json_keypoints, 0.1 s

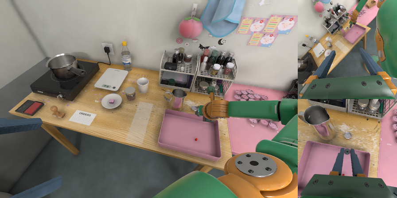R 327 -447 91, 42 -35 -84, -63 -78 1, 20. L 250 52 440, 23 -71 -67, -97 -9 -25, 80. Camera 120 -41 620, 58 -33 -74, -50 -87 0
{"right": {"points": [277.1, -405.7, 191.6, 339.9, -431.8, 90.7, 314.9, -463.0, 91.1]}, "left": {"points": [222.4, 137.2, 520.4, 202.0, 47.8, 428.2, 298.6, 56.6, 452.7]}}

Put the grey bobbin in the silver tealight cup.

{"right": {"points": [300.1, -422.7, 187.1, 362.1, -451.3, 86.9, 340.3, -478.5, 87.2]}, "left": {"points": [222.2, 137.3, 520.2, 201.9, 47.9, 428.0, 298.5, 56.6, 452.6]}}
